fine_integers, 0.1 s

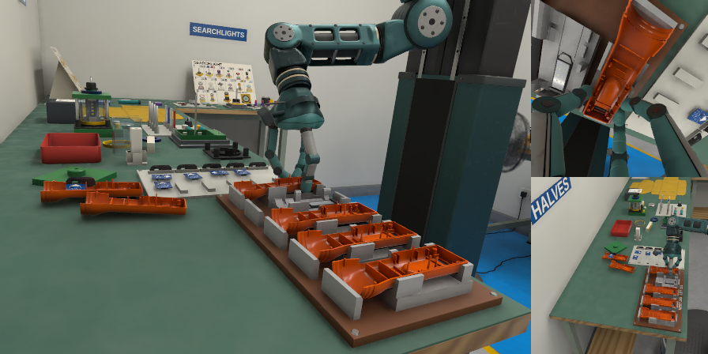R 245 19 41, -5 -1 -100, 5 -100 0, 33, tips 0 -52 153, 9 5 152, -10 6 153. Base. Camera 537 634 225, -35 -90 -27, -94 34 8
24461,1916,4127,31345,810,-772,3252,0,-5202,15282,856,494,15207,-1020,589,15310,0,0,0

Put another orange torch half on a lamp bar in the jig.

24221,2120,4021,31355,770,-783,1783,0,-4617,15247,656,294,15107,-1140,700,15415,-2,0,2
